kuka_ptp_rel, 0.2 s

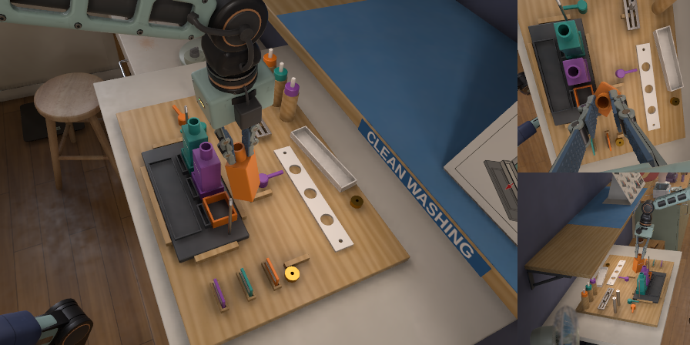R joints 14 18 2 92 7 61 -91, 554 -87 190, 18 8 -98, 95 -26 15, 22. Torso joints 307. Base. Camera 250 -398 671, 48 41 -78, 72 -69 8

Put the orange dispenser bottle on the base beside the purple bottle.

PTP_REL {A1 1.04, A2 -0.50, A3 2.14, A4 0.40, A5 -3.00, A6 3.09, A7 -13.76}
GRIP(15.9)
